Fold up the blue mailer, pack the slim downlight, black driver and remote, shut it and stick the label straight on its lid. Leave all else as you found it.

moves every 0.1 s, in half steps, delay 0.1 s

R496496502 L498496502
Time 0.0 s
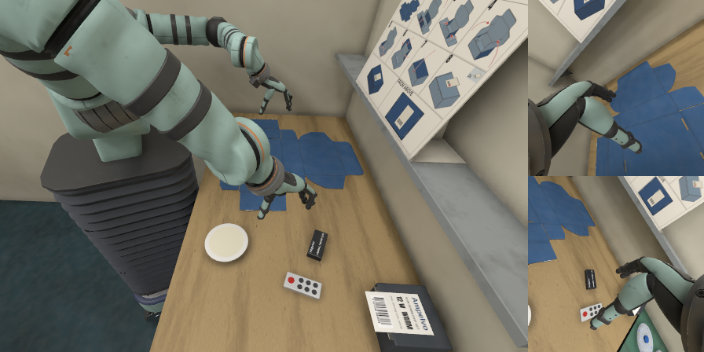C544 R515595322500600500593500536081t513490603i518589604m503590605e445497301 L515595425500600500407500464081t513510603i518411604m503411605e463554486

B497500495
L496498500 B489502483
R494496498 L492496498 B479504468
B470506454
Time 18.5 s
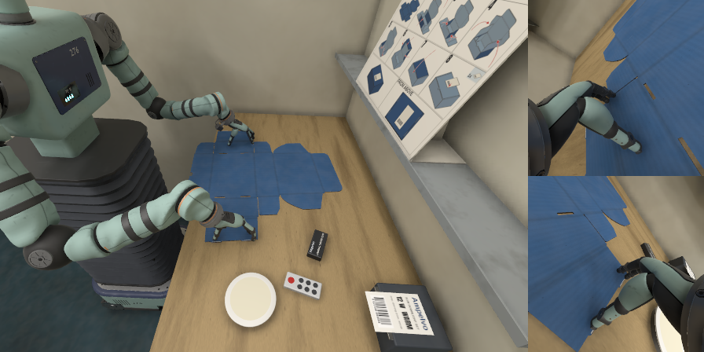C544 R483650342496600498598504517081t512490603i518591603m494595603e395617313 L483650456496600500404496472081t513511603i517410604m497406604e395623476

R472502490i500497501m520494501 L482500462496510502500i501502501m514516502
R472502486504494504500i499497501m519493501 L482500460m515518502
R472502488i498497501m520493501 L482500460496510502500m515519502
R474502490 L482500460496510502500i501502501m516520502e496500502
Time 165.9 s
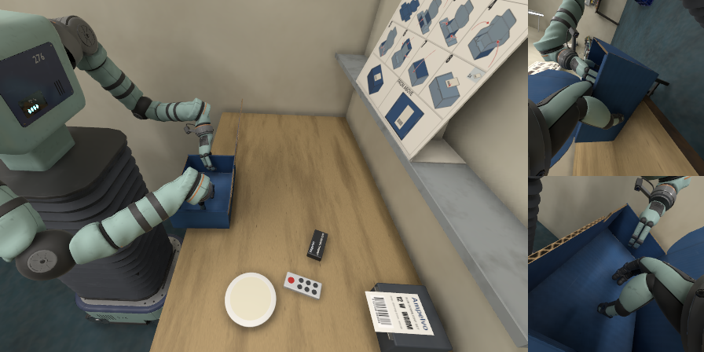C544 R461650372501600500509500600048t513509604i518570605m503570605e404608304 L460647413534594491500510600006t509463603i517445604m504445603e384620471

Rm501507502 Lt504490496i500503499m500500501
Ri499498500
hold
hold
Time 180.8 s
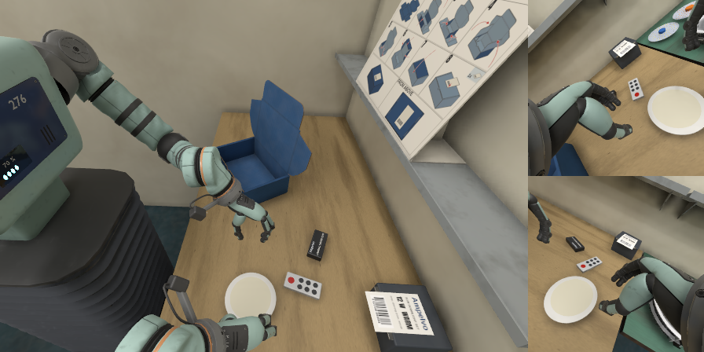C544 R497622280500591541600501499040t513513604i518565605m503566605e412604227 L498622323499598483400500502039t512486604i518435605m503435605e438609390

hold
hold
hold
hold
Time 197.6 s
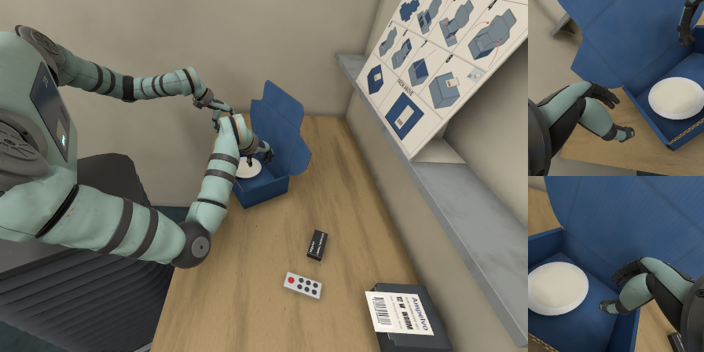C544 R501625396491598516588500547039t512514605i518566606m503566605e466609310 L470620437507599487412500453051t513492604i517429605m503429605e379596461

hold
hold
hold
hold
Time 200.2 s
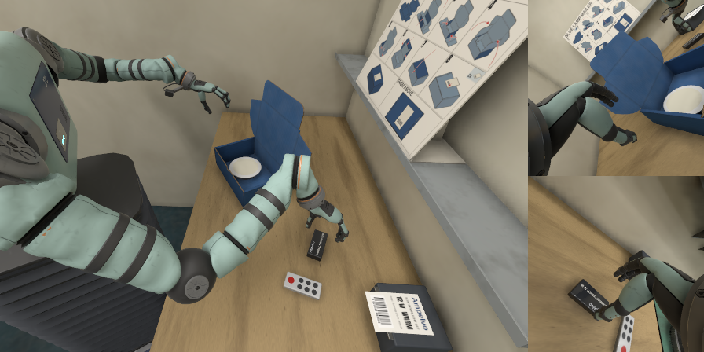C544 R545634335499600500592501460066t513500605i518579606m503579605e471606293 L464605446542590495410543510062t513498604i517424605m503424605e354584470

R498518500
R498504498
hold
hold
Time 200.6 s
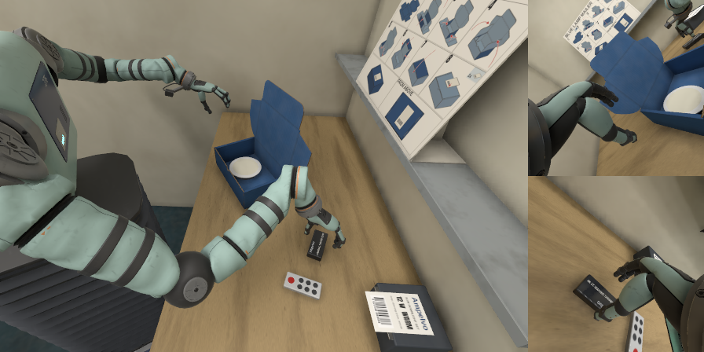C544 R545640335499600500591501459066t513500605i518579606m503579605e471607292 L464605446542590495410543510062t513498604i517424605m503424605e354584470

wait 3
R500496496
hold
hold
R498498500
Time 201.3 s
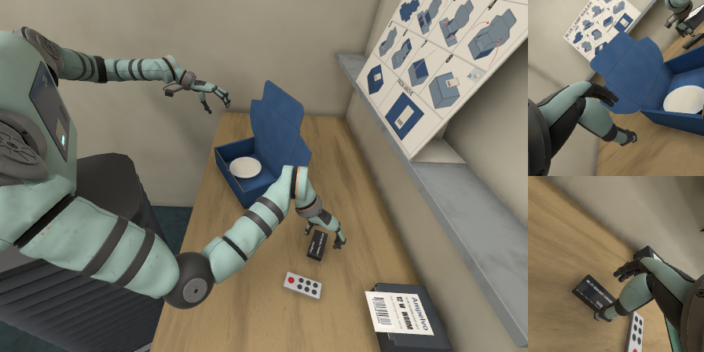C544 R545640335500600500591501459066t513500605i518579606m503579605e471607291 L464605446542590495410543510062t513498604i517424605m503424605e354584470

hold
R498506500t500499500
R494520500t500505500i499497500m500498499
R494526500500502500500t500500499i499499500m500498500
R496524500t500503500i500498500
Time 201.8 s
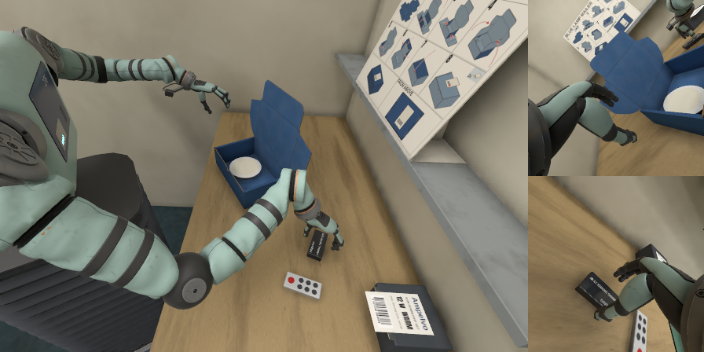C544 R544644335499600500591501459063t513502605i518578606m503578605e470607291 L464605446542590495410543510062t513498604i517424605m503424605e354584470

R498522498t500510500i500493500m500495500
R498522500t500501500i500500499m501500500
R498516500t500507500i500497500m500497500
R498506498t500496500i500502500m500501500
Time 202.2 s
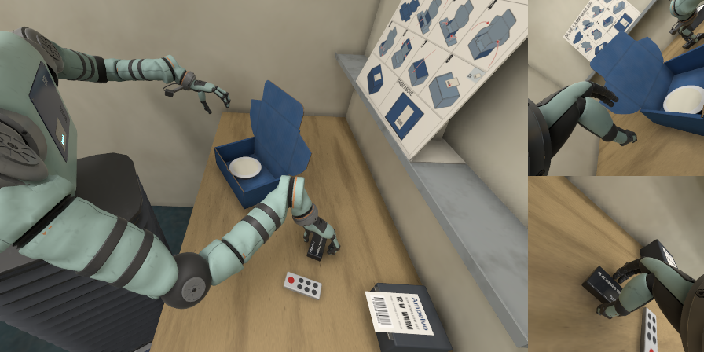C544 R544649335499600500591501458056t513506605i518574605m503575605e469608292 L464605446542590495410543510062t513498604i517424605m503424605e354584470

Rt500497500
R498496498
hold
Rt500504500i500495500m500494500
Rt500510500i500490500m500488500
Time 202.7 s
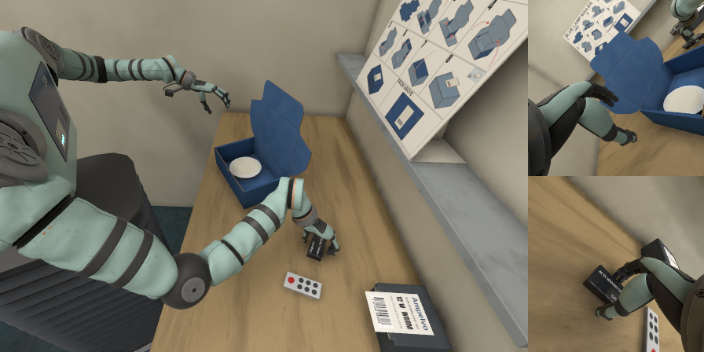C544 R544650335499600500591501458059t512504605i518575606m503575605e469608292 L464605446542590495410543510062t513498604i517424605m503424605e354584470

Rt500510500i500489500m500488500
Rt500510500i500489500m500488500
Rt500509500i500495500m500495500
Rt500498500i500497500m500502500
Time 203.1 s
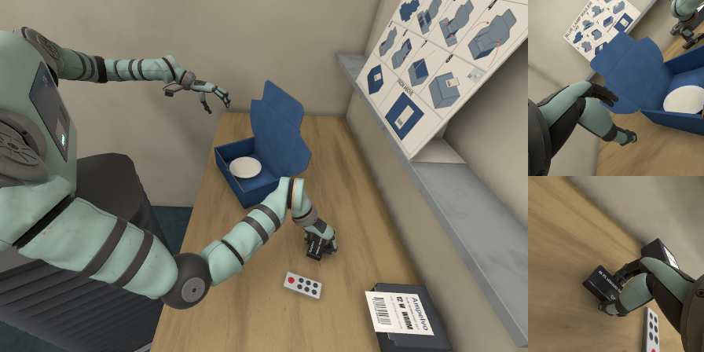C544 R544650335499600500591501458038t513513605i518564606m503563605e469608292 L464605446542590495410543510062t513498604i517424605m503424605e354584470

Rt500506499i500495499m500497499
Rt501514497i500490498m500494498
Rt502521495i500486497m500492498
hold
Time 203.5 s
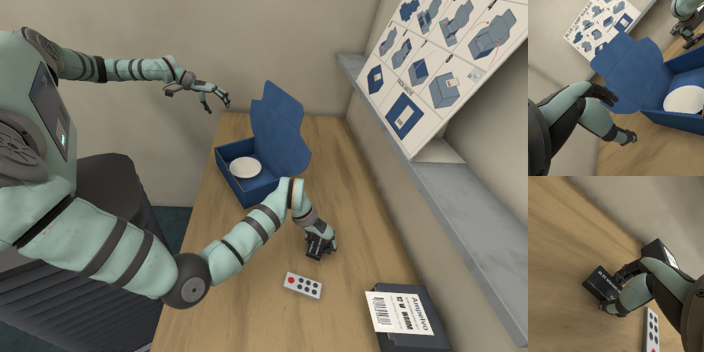C544 R544650335499600500591501458036t513514605i518562606m503562605e469608292 L464605446542590495410543510062t513498604i517424605m503424605e354584470

Rt501521495i499485496m501491498
hold
hold
R500476498
R500456498
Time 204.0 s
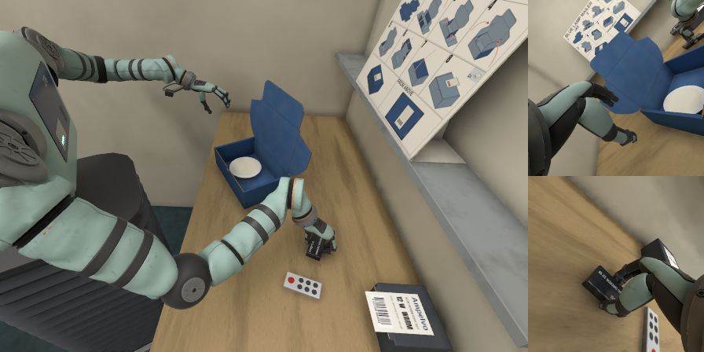C544 R544650335499600500591501458035t513514605i518561605m504562605e469608292 L464605446542590495410543510062t513498604i517424605m503424605e354584470

R498440500
R498428500e512490504
R498420500e514488508
R492418502500498500500e510492514
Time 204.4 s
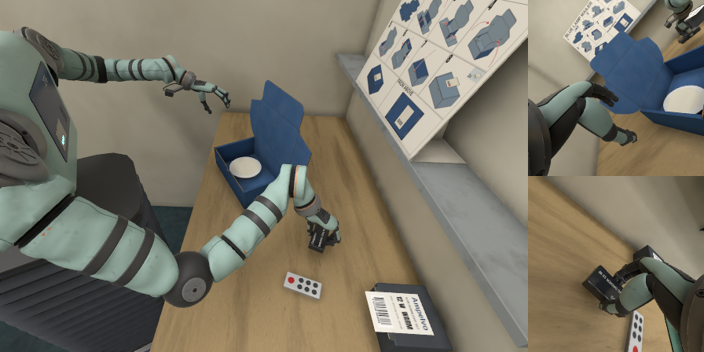C544 R544638335500600500591500459035t513514605i518561605m504562605e470607292 L464605446542590495410543510062t513498604i517424605m503424605e354584470

R474436514498490500500
R452458528498480500500
R432478538500472500500
R418492546500468502500
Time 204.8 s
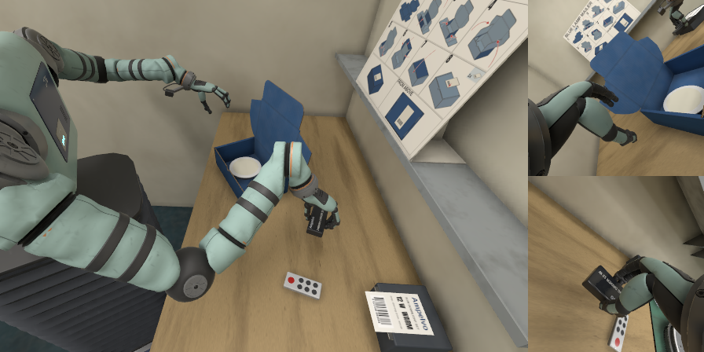C544 R539624338500600500594500466035t513514605i518561605m504562605e470608294 L464605446542590495410543510062t513498604i517424605m503424605e354584470

R418496552500466502500e472522502
R424498560500464500500e482514502
R438500572500464502500e494504516
R454500584500464502500
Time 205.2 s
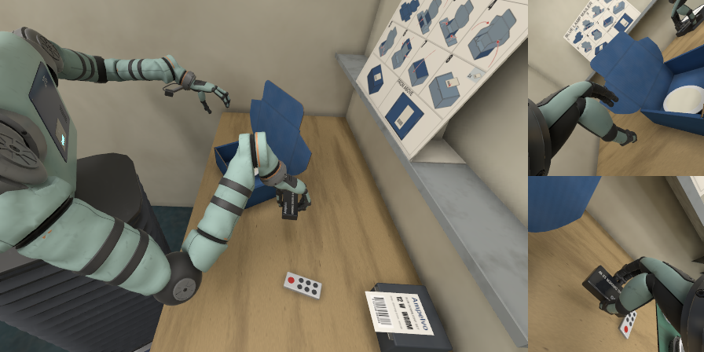C544 R521623350501600500600499491035t513514605i518561605m504562605e463613295 L464605446542590495410543510062t513498604i517424605m503424605e354584470

R464498592500462502500
R466498594500462502500
R466498594502464500500
R466496592502464500500e522478540
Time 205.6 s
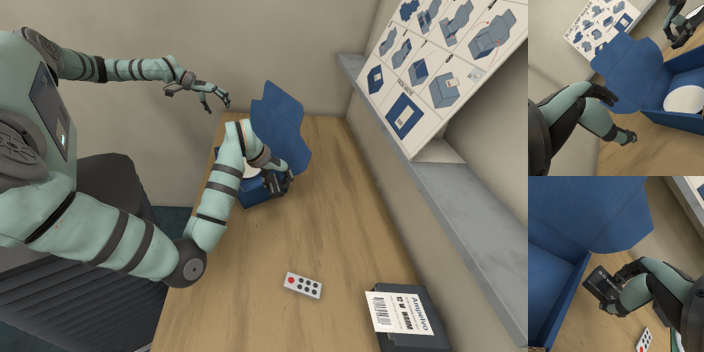C544 R513623370500600499598500520035t513514605i518561605m504562605e465611303 L464605446542590495410543510062t513498604i517424605m503424605e354584470

R468496586502466502500e522474540
R472498576502470502500e516476538 L500496498
R482496552502480500500
R490498524502490500500
